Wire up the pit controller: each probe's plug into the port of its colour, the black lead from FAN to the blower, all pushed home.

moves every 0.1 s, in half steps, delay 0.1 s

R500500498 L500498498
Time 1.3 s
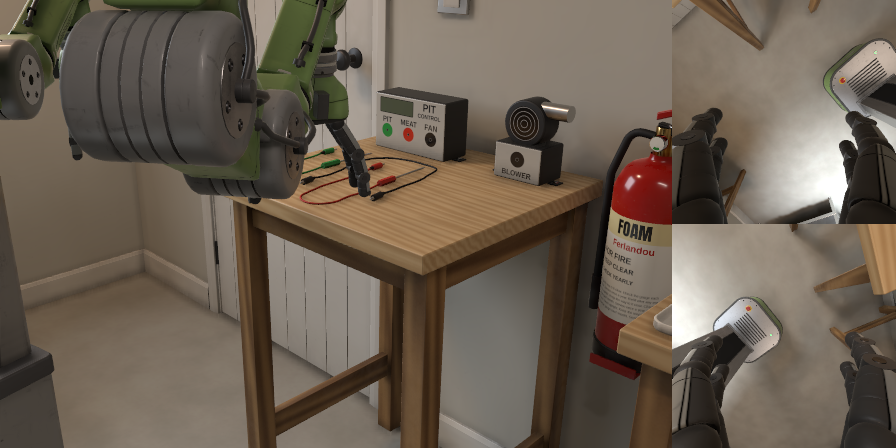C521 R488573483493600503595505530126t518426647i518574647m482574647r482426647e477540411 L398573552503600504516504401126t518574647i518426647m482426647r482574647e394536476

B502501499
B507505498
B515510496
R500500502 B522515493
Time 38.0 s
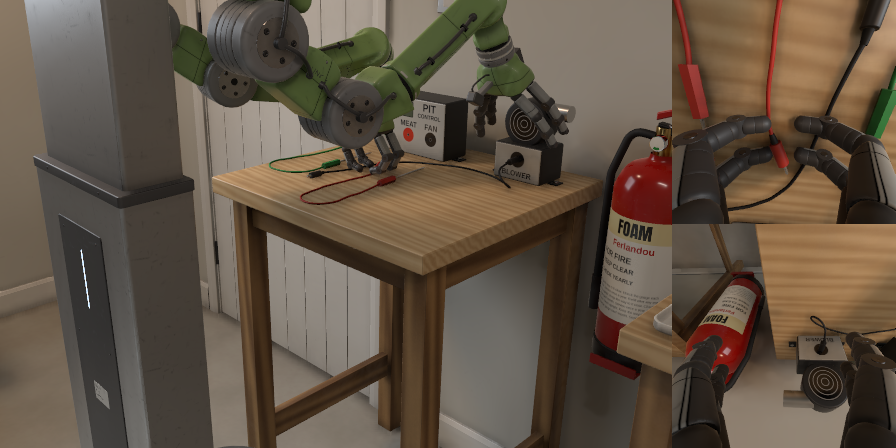C521 R580577571538588527434506575126t518426647i518574647m482574647r482426647e499555513 L517613625500600500427500569020t518517631i518480629m482482631r482518631e448556591

Lt500497500m500499500r500495500
Lt500497500r500495500
Lt500497500r500495500
Lt500496500r500494500
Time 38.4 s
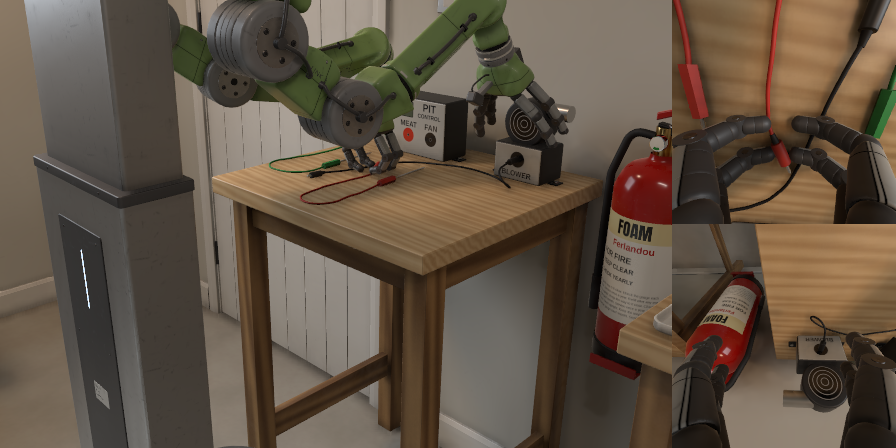C521 R580577571538588527434506575126t518426647i518574647m482574647r482426647e499555514 L517612625500600500427500569018t518514631i518480629m482483631r482513631e448556591

Li500498502r500494500
Lt500497500r500500499
Lt500497500r500501499
Lt500497500
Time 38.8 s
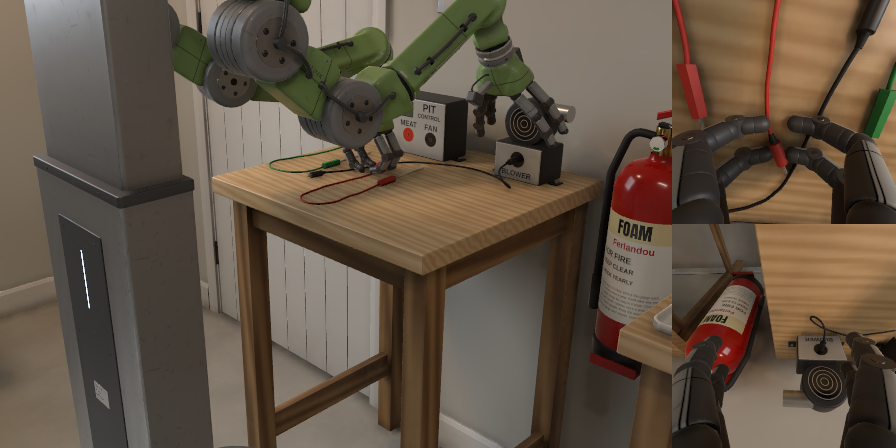C521 R580577571538588527434506575126t518426647i518574647m482574647r482426647e499555514 L517612626500600500427500568015t518510631i518479629m482481631r482509631e448556591

Lt500497500
Lt500497499
hold
Lt500497500
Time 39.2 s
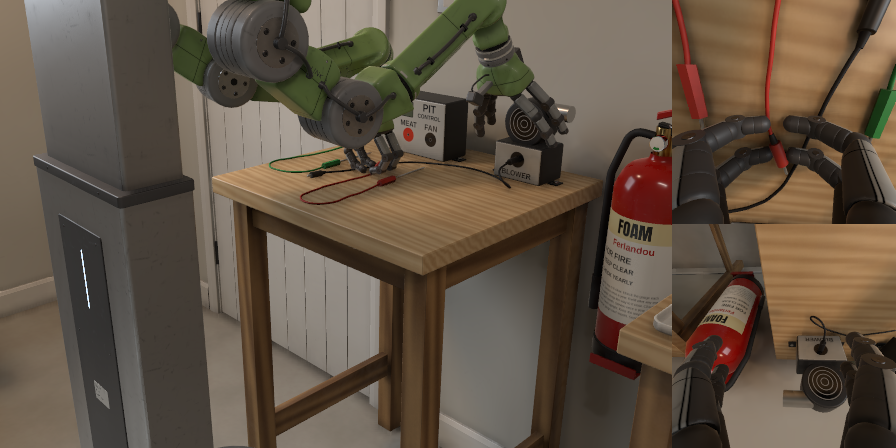C521 R580577571538588527434506575126t518426647i518574647m482574647r482426647e499555514 L517613626500600500427500569010t518506630i518479628m482481631r482510630e448556591

hold
Lt500498500
Lt500497500
Lt500497500
Lt500496496i500509498m500512494r500489494
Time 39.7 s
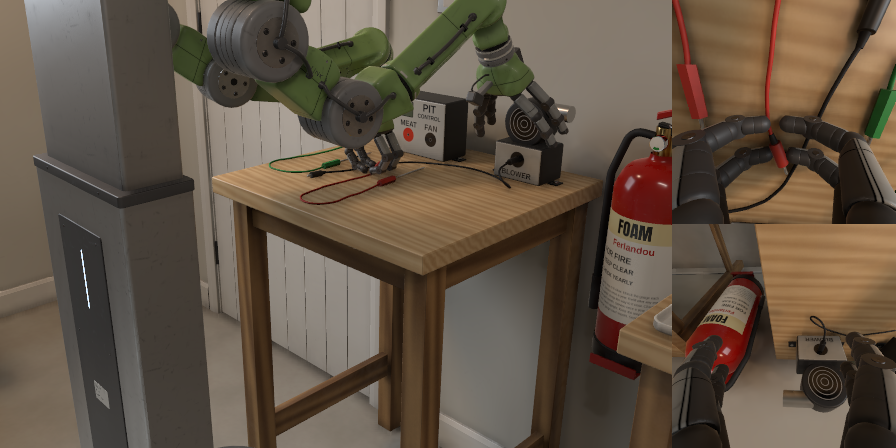C521 R580577571538588527434506575126t518426647i518574647m482574647r482426647e499555514 L517613626500600500427500569007t518502630i518479628m482481631r482510630e448556591

Lt500487488i500524488m500527483r500475482
Lt500480480i500534476m500536470r500467469
Lt500482483i500529477m500535470r500467469
L498494498i500528479m500535471r500468472
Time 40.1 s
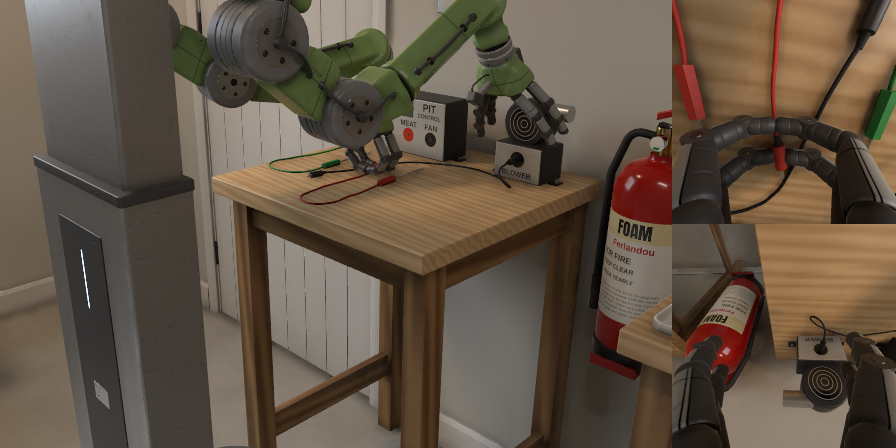C521 R580577571538588527434506575126t518426647i518574647m482574647r482426647e499555514 L517613626500600500427500569000t518497626i518487626m482485629r482507627e448556591

L498484498t500483485r500468474
L500472500i500529478
L498460500t500482484r500468473
L504458516500502500500t500482483i500529477m500536470
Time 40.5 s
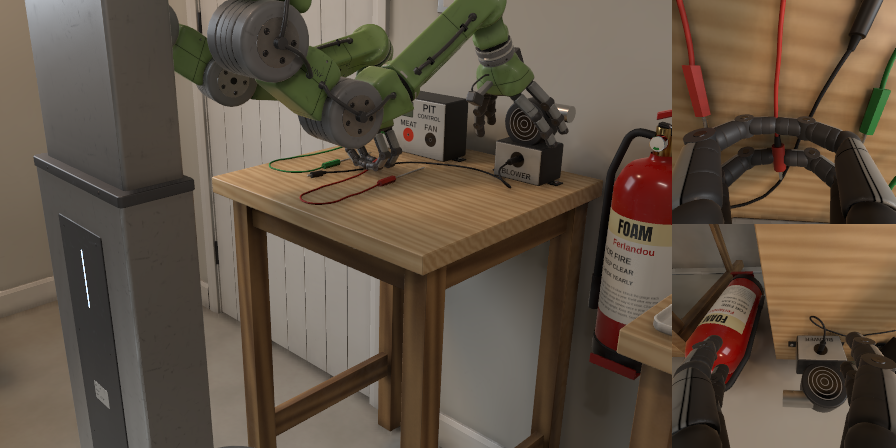C521 R580577571538588527434506575126t518426647i518574647m482574647r482426647e499555513 L517610626500600500427500569000t518497627i518487627m482485629r482506627e448555591

L513464539500504500500t500481483r500467472
L520476562500506500500
L526488577500510500500t500481482i500530476
L528496573500508500500m500537470r500467471
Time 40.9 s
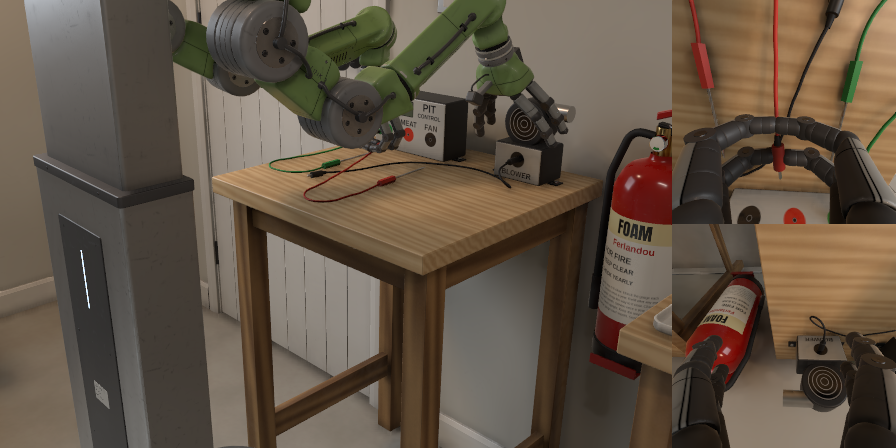C521 R580577571538588527434506575126t518426647i518574647m482574647r482426647e499555513 L520603633500600500429500571000t518496627i518487627m482484629r482506627e453551596

L526500557500506500500m500537469
L521504540502504500500
L519504524
L511504511
